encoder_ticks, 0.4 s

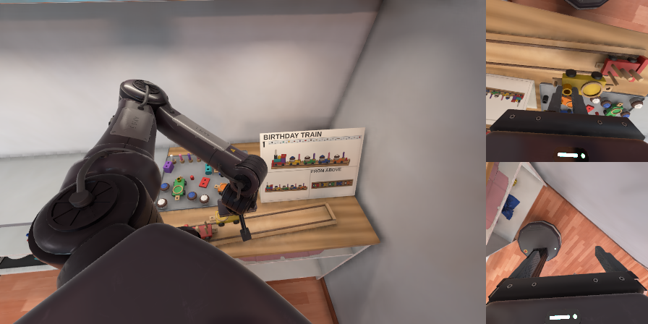R joints 27 121 -29 144 -68 17 133, 264 -362 273, 0 0 -100, 0 -100 0, 110. L joints 86 60 -115 134 -82 -36 40, 320 275 128, 19 25 -95, -80 60 0, 18. Torso joints 772. Base. Head 42 48. Camera 111 52 721, 49 45 -74, 67 -74 0
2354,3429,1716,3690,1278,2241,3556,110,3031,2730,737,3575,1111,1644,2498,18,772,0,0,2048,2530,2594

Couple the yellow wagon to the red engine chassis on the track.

2354,3429,1712,3690,1280,2239,3555,110,3005,2655,644,3512,1214,1588,2497,0,772,0,0,2048,2530,2594
